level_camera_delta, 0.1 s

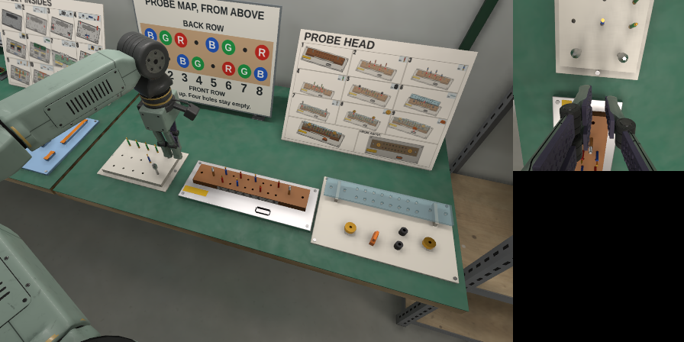R -209 525 503, 0 100 0, 21 0 98, 15. Base. Camera 621, -1 77 63, 100 1 0

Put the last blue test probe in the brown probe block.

R453501513500500501500 B500500500
